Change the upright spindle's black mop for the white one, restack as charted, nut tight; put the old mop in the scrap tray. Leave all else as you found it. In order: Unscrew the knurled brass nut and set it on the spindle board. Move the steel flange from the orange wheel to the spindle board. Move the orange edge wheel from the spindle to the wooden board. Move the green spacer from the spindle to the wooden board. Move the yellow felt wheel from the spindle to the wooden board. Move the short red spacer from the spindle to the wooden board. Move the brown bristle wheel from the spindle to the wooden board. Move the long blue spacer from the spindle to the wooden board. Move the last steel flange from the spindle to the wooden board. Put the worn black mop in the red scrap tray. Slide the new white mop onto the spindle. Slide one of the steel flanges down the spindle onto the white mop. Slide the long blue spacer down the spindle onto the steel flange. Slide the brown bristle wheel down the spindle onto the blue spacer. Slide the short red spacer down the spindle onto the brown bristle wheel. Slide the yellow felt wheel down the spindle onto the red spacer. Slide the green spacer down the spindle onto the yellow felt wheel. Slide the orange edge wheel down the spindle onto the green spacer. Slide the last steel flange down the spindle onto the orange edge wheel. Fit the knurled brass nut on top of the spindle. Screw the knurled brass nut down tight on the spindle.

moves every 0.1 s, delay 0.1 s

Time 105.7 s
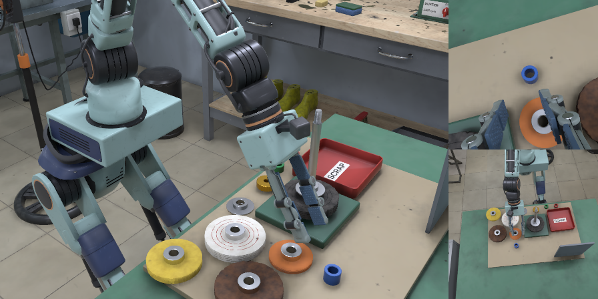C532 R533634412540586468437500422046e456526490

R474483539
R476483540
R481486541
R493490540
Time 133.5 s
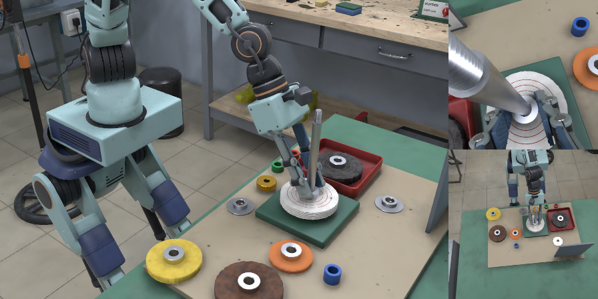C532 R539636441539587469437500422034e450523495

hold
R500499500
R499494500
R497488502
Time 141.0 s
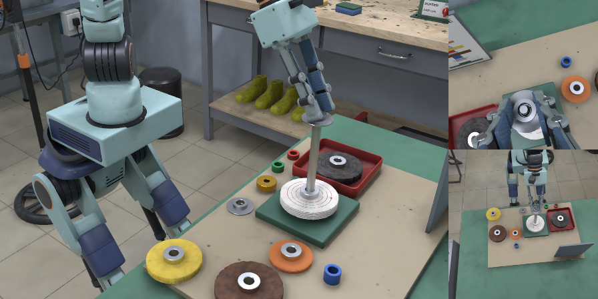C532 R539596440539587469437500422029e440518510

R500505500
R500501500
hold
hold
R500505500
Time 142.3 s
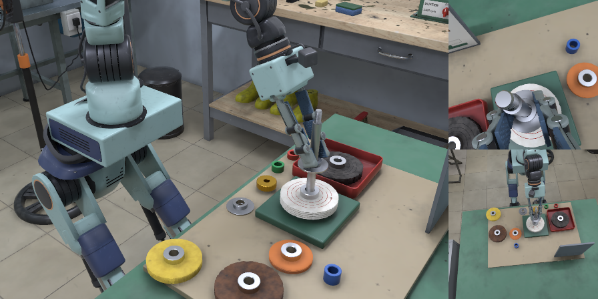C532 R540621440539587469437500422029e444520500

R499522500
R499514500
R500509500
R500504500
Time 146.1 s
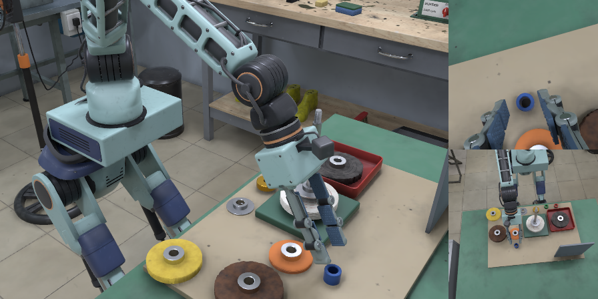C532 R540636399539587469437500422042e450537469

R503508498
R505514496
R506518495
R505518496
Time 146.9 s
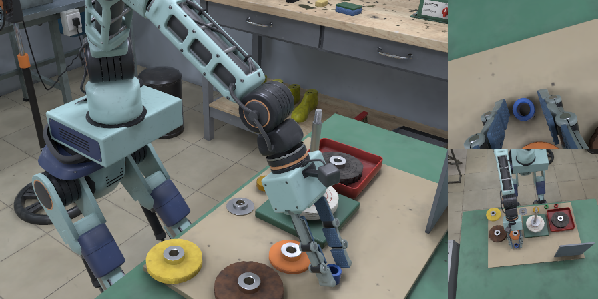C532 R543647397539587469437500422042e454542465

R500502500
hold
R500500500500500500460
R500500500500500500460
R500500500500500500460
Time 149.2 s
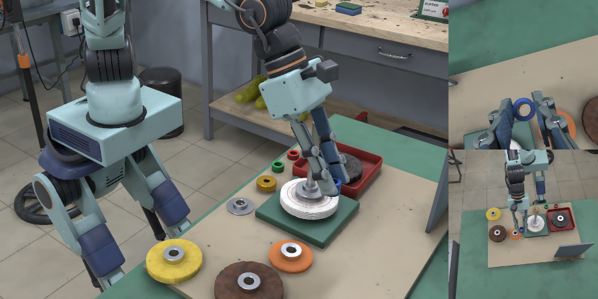C532 R542611413539586468437500422027e446528483

R498462532
R497463534
R497464534
R498469533
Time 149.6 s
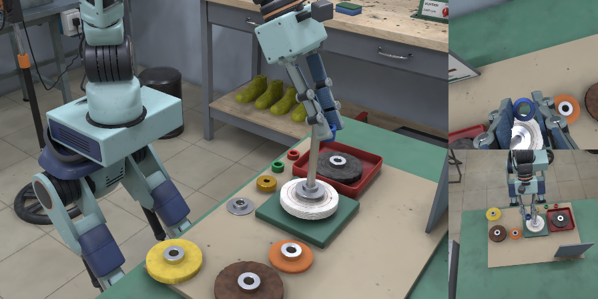C532 R540594427539586468437500422027e442521497

R498475530
R498489524
R498503517
R499511509
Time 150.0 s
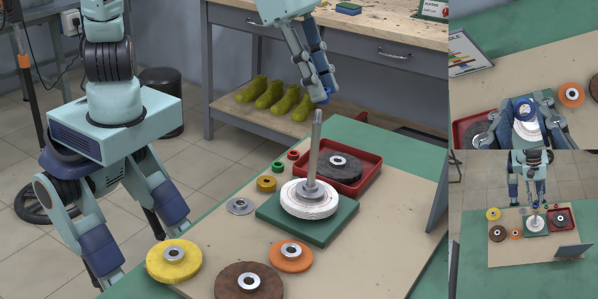C532 R539586439539586468437500422027e441518510

R500511503
R500508500
hold
R500500500
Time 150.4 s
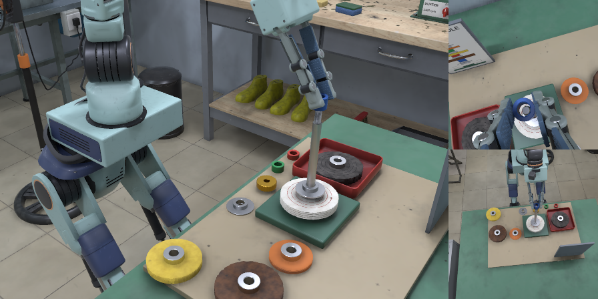C532 R539590440539587469437500422027e440518512

hold
hold
R500504500
R500509500
R500515499
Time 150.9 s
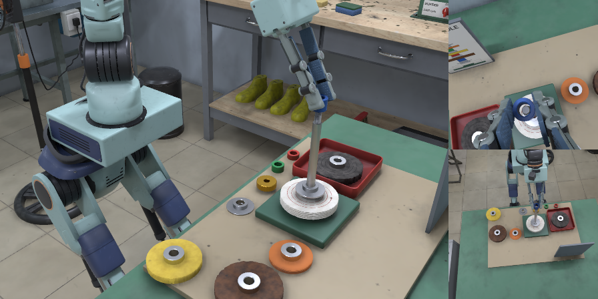C532 R539591440539587469437500422027e440518512

R500517499
R500515500
R500511501
R500506501
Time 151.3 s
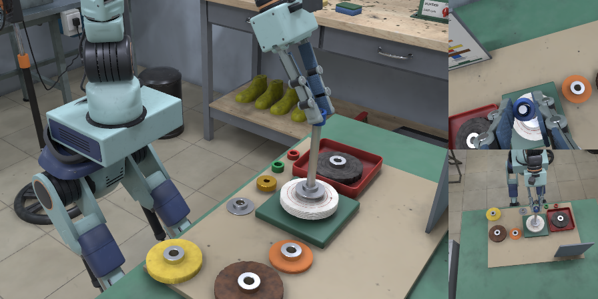C532 R539597440539587469437500422027e441518510

R500502500
R500500500
hold
R500501500
R500507500
R500515500
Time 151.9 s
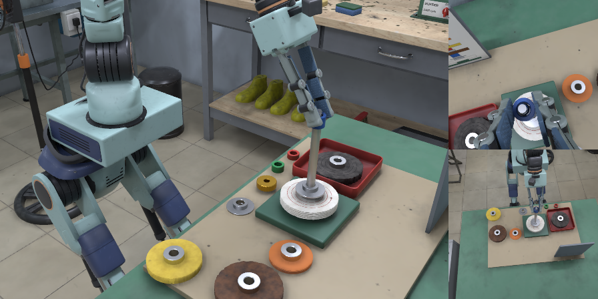C532 R539598440539587469437500422027e441518510

R500527500
R500538500
R500546500
R500547500
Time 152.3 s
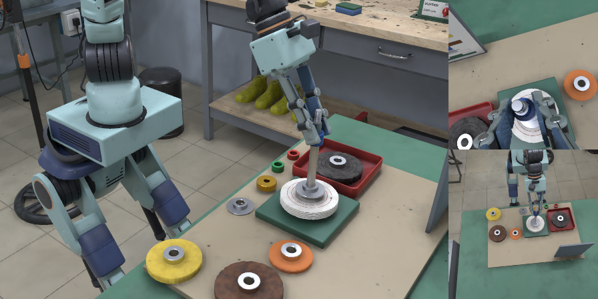C532 R539610440539587469437500422027e442519506

R500540500
R500531500e507505484
R500520500
R499511500
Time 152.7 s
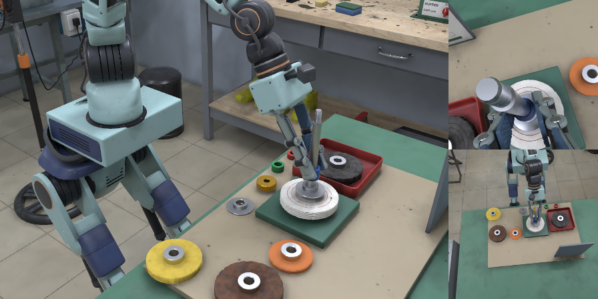C532 R540627440539587469437500422027e446521498

hold
R500501500
hold
hold
R500501500500500500516
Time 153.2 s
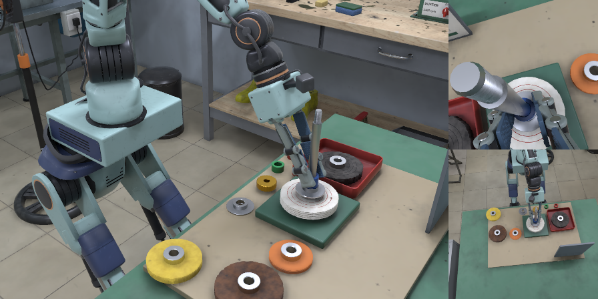C532 R539630440539587469437500422027e447522497

hold
hold
hold
R500496500
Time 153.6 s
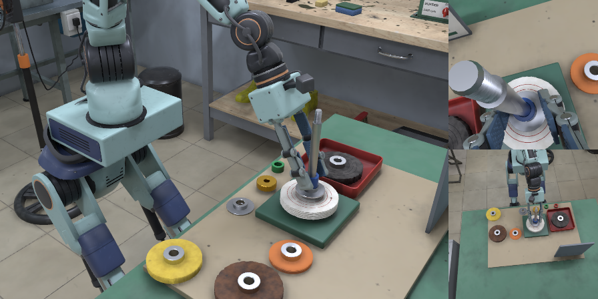C532 R539630440539587469437500422043e447522497

R499491501
R494488505
R486487511
R476489515501500501507
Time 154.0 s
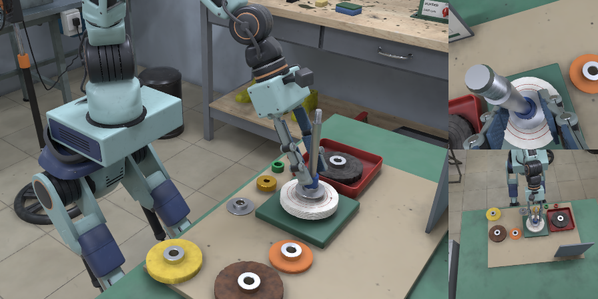C532 R538627441539587469437500422043e445521499

R466492515502500502500
R461498505503500504500
R461505490504500506500
R468509475506500508500
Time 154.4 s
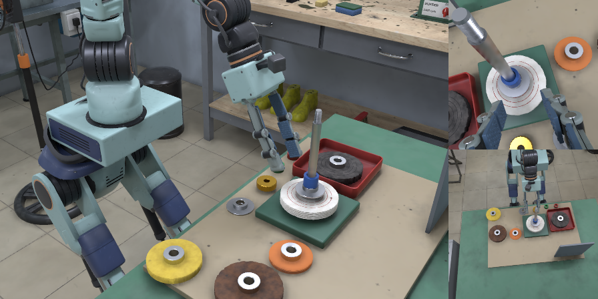C532 R525624446537588470437500422050e439517513

R476510464508500509500
R484510457508500510500
R490510453507500509500
R494510451507500509500
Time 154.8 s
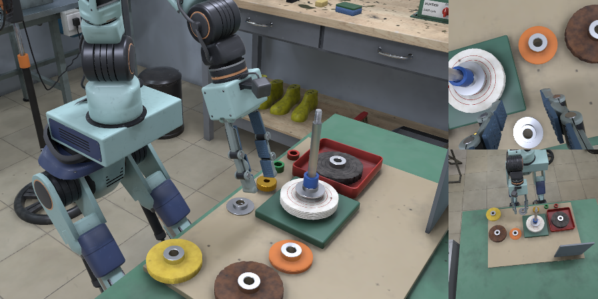C532 R514628432525595480437500422050e438520498

R494511450506500509500e509529444
R495511450506500508500
R495509451506500508500
R495509453505500508500
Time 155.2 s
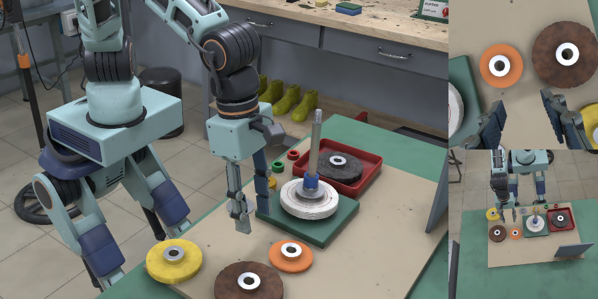C532 R511632411512599491438501422050e442533473

R496509457504501507500
R497506466503501505500
R498504477502500503500
R499501488
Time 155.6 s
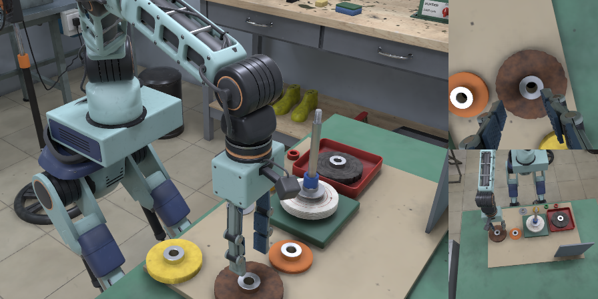C532 R509636392502600500437501422050e451549458

R500500495499500501500
hold
hold
hold
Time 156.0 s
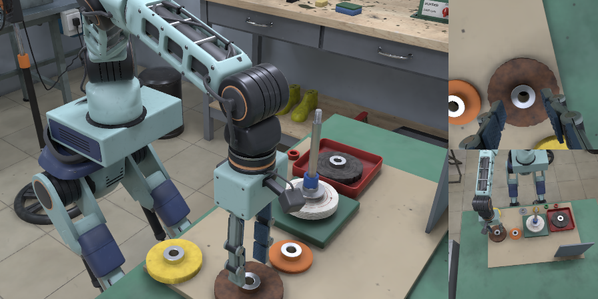C532 R509637389500600500437500422050e453552455

R500504500
R500509500
R500513500
R500513500
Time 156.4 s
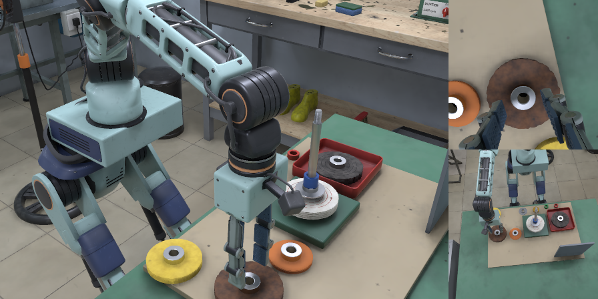C532 R509638389500600500437500422050e453552455

R500512500
R500509500
R500505500
hold
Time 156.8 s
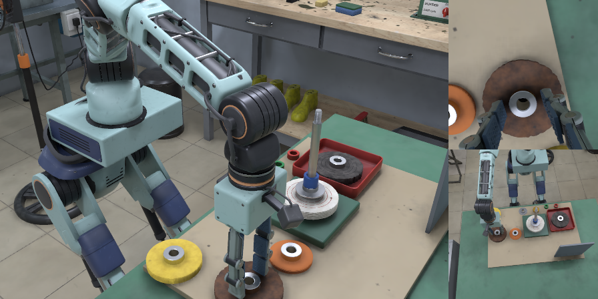C532 R509644389500600500437500422050e453553454

hold
R500500500500500500460
R500500500500500500460
R500500500500500500460
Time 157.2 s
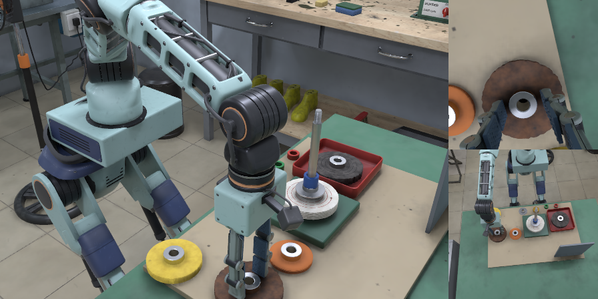C532 R509644389500600500437500422045e453553454

R500500500500500500460
hold
hold
hold
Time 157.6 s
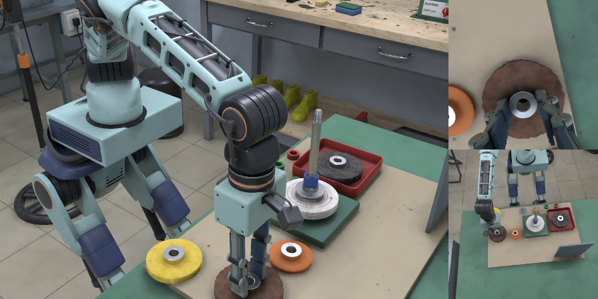C532 R509644389500600500437500422035e453553454

hold
R500495502
R500487504
R501475507
R501465510
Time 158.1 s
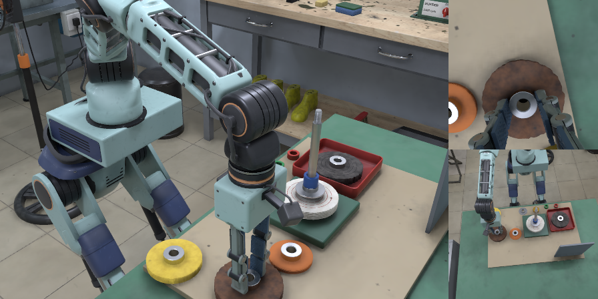C532 R509642390500600500437500422035e453552455

R502457514e495484513
R504453517e496484514
R506453519
R509454522
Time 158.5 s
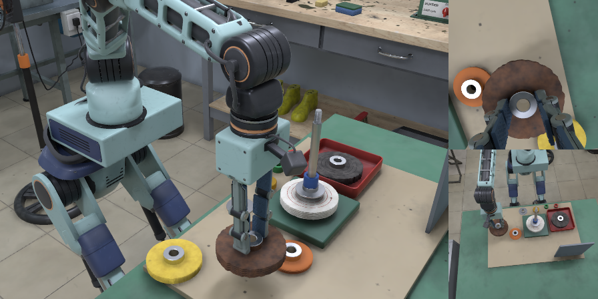C532 R510624396500600499437499422035e451545461

R512456524
R514458526
R517462529
R519464530
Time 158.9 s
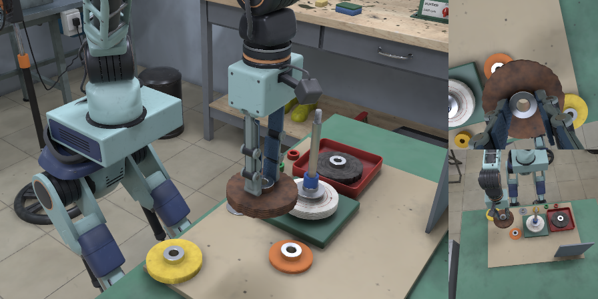C532 R515604406500600500437500422035e453538469

R522467532
R524469533
R525473534
R527476535
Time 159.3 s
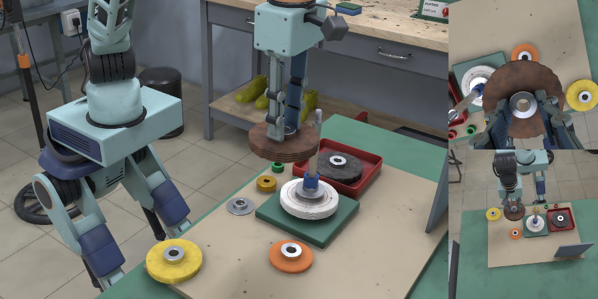C532 R524590420500600499437499422035e457535475

R527480535
R526485532
R521497526
R515509518e502499501
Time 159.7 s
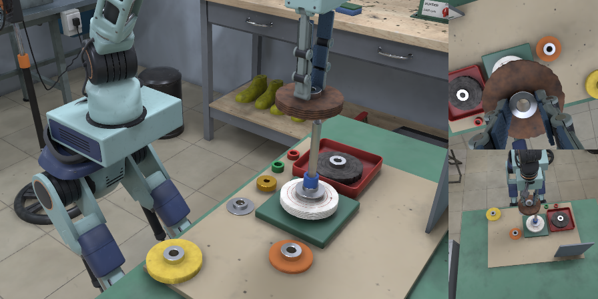C532 R536581435500600499437499422035e464534481

R507514509e497499499
R502513503e496499499
R500507501e497499500
Re499499500
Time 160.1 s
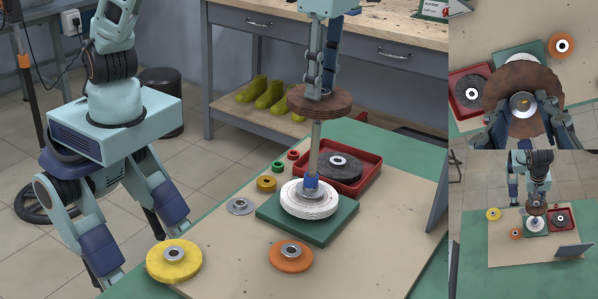C532 R540586440500600499437499422035e464534481

hold
hold
R500504500
R500509500
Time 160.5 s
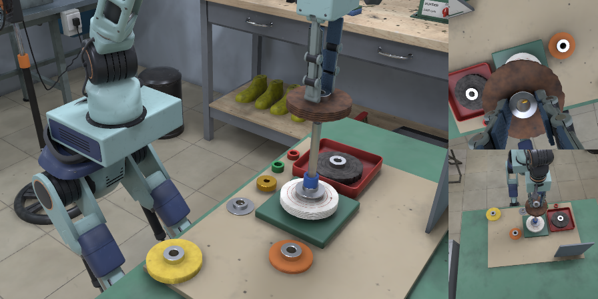C532 R540586440500600500437500422035e464534481

R501514500
R500516500
R500515500
R500511500
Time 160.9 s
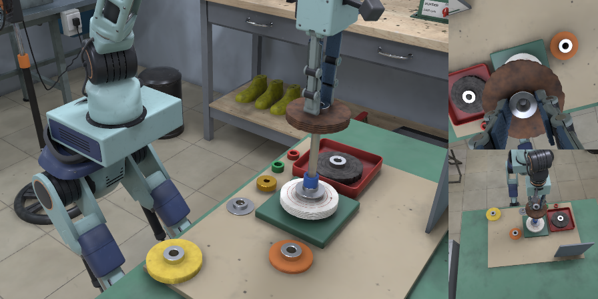C532 R540593440500600500437499422035e463533481

hold
hold
hold
R500500500
R500501500
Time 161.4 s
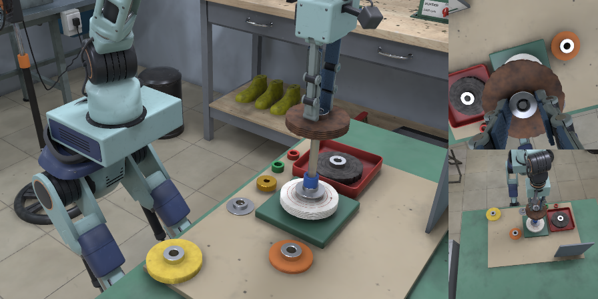C532 R540595440500600500437500422035e462533481

R500505500
R500512500
R500523500
R500533500
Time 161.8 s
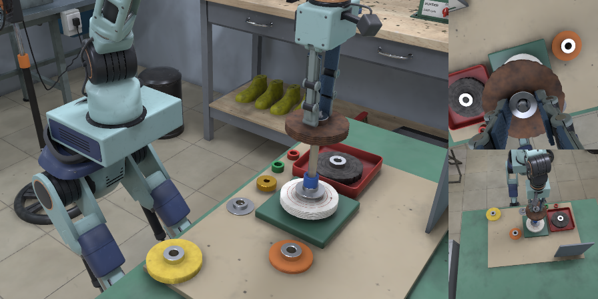C532 R540599440500600500437500422035e462533481

R500539500
R500540500
R500532500
R500523500
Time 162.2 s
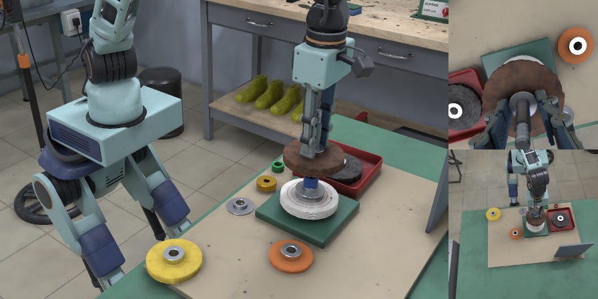C532 R540615440500600500437500422035e462534479

R499514500
R500509500
hold
R500501500
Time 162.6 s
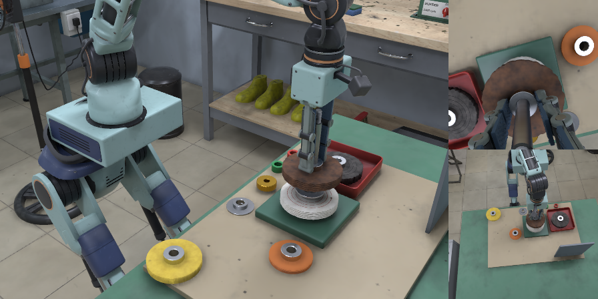C532 R540621440500600500437500422035e462535478

hold
hold
R500500500500500500515
hold
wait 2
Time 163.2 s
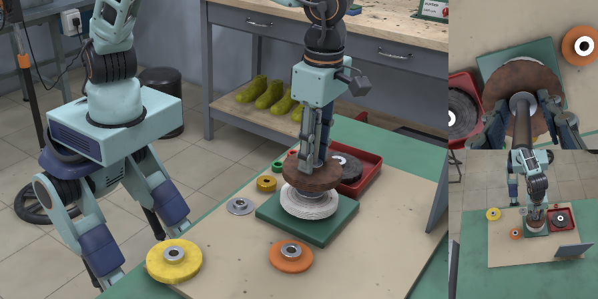C532 R540621440500600500437500422046e462535478

R500498500
R499492500
R494488504
R487487511
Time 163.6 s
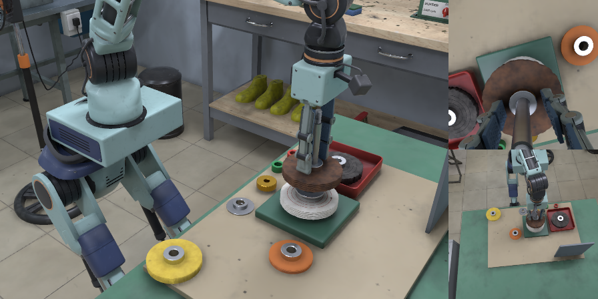C532 R540620440500600500437500422050e462535479

R482491521500500500493
R481496531e480482521
R486504539
R497513542
